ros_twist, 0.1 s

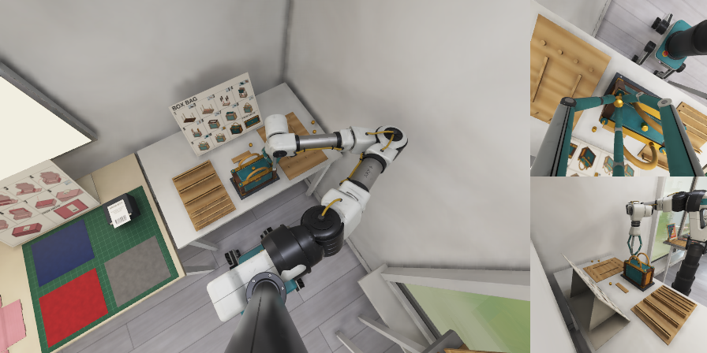R 387 -286 166, 0 0 -100, 0 100 0, 14, tips 0 -13 198, 11 7 198, -12 7 199. Base. Camera 29 -38 1122, 31 -18 -93, -50 -87 0

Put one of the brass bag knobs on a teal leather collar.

twist: {linear: {x: 0.000, y: -0.001, z: -0.003}, angular: {x: 0.00, y: 0.00, z: 0.00}}
gripper: {position: 0.000}
thumb: {thumb_x: 0.000, thumb_y: 0.000, thumb_z: 0.000}
index: {index_x: 0.000, index_y: 0.000, index_z: 0.000}
middle: {middle_x: 0.000, middle_y: 0.000, middle_z: 0.000}
cmd_vel: {linear: {x: 0.000, y: 0.000}, angular: {z: 0.00}}
